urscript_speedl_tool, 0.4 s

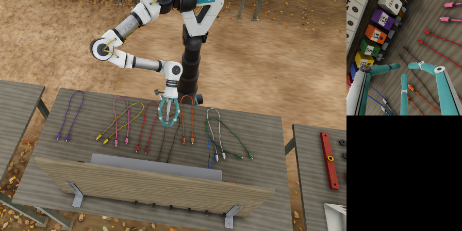R 36 1272 734, -8 71 -70, 8 71 70, 24, tips 0 -19 199, 16 9 200, -16 9 199. Base. Camera 1426, 5 85 53, 100 -5 0

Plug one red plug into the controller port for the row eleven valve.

speedl(in_tool([0.151, 0.077, 0.097, 0.00, 0.00, 0.00]), a=5)
rq_move(220)
set_thumb([0.000, 0.000, 0.000])
set_index([0.000, 0.000, 0.000])
set_middle([0.000, 0.000, 0.000])
set_base([0.000, 0.000, 0.000])
